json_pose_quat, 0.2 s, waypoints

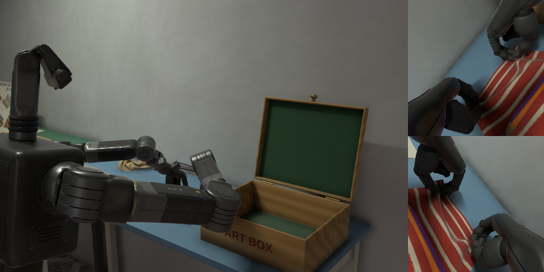R 652 -77 12, 0 0 -100, 93 38 0, 0, tips 18 50 115, 23 61 122, 6 59 120, -10 40 62, -21 40 56. L 654 78 12, 1 0 -100, -93 38 -1, 0, tips 18 -50 116, 22 -62 123, 6 -59 120, -10 -40 62, -21 -39 56. Base. Camera -420 -942 615, 75 62 -25, 63 -77 -1
{"right": {"position": [0.652, -0.077, 0.012], "rotation": [0.001, -0.559, -0.829, -0.002], "gripper": 0.000, "thumb": [0.018, 0.050, 0.115], "index": [0.023, 0.061, 0.122], "middle": [0.006, 0.059, 0.120], "ring": [-0.010, 0.040, 0.062], "little": [-0.021, 0.040, 0.056]}, "left": {"position": [0.654, 0.078, 0.012], "rotation": [0.002, -0.559, 0.829, -0.003], "gripper": 0.000, "thumb": [0.018, -0.050, 0.116], "index": [0.022, -0.062, 0.123], "middle": [0.006, -0.059, 0.120], "ring": [-0.010, -0.040, 0.062], "little": [-0.021, -0.039, 0.056]}, "base": [0.000, 0.000, 0.000]}

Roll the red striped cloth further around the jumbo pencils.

{"right": {"position": [0.649, -0.078, 0.007], "rotation": [0.002, -0.560, -0.829, 0.002], "gripper": 0.034, "thumb": [0.015, 0.019, 0.125], "index": [0.024, 0.071, 0.126], "middle": [0.007, 0.071, 0.126], "ring": [-0.010, 0.041, 0.065], "little": [-0.021, 0.040, 0.059]}, "left": {"position": [0.650, 0.080, 0.007], "rotation": [0.001, -0.559, 0.829, 0.003], "thumb": [0.017, -0.044, 0.119], "index": [0.022, -0.058, 0.123], "middle": [0.006, -0.060, 0.122], "ring": [-0.010, -0.040, 0.061], "little": [-0.021, -0.039, 0.055]}}
